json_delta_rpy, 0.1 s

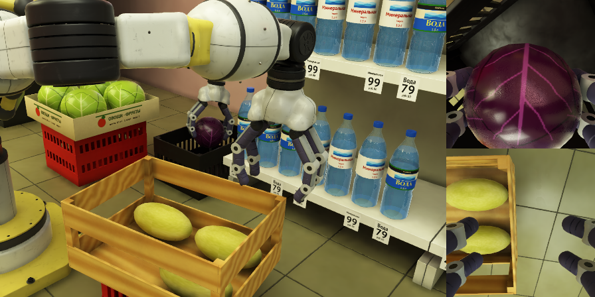R 800 -550 500, 0 0 -100, 70 -72 0, 120, tips 29 -73 234, 29 73 234, -29 72 235, -29 -73 235. L 868 461 223, -16 -10 -98, 99 -2 -16, 128, tips 30 79 235, 29 -74 235, -29 -73 235, -29 78 235. Camera 419 -1418 991, 25 88 -40, 97 -26 3

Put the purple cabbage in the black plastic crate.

{"left": {"position": {"x": -2.1, "y": -1.0, "z": -23.4}, "grip": 0.56}}
